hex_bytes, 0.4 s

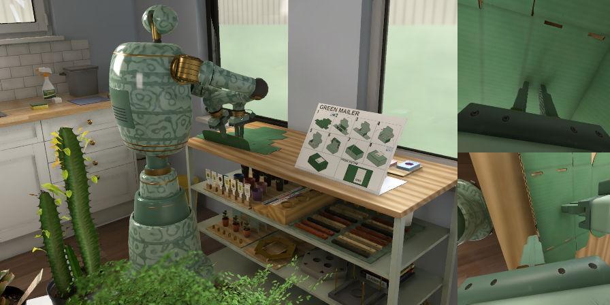R -44 610 2164, 26 93 26, 66 -36 66, 0. L 33 662 2285, 0 100 0, -71 0 -71, 21. Base. Camera 677, -1 31 95, 100 4 0

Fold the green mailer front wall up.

8049FD9CC59E7F07FBFFF800800800800800800CD3800800800
